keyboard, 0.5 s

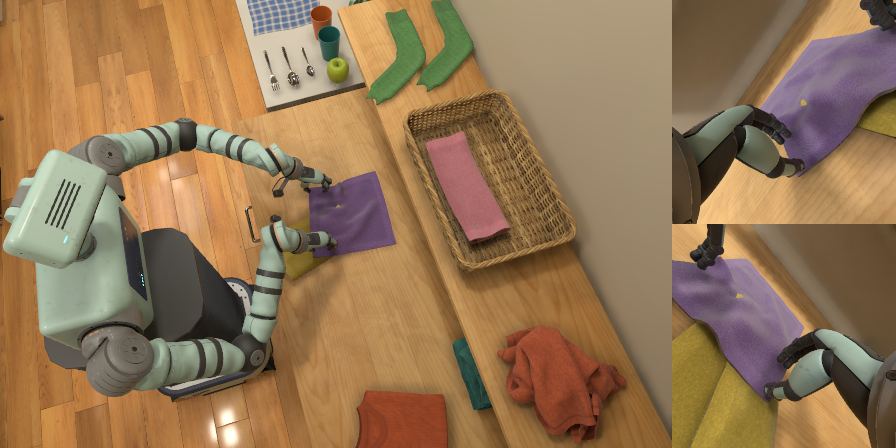R -89 1289 457, 4 100 0, 97 -4 24, 33, tips 12 17 105, 18 62 106, 3 62 105. L -105 1300 646, 3 100 1, -100 3 -8, 34, tips 13 -16 105, 18 -62 105, 3 -62 105. Base. Camera 2130, -3 93 38, 100 4 0

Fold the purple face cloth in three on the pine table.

R> d1 f19 w2 e1 L> d2 f16 s1
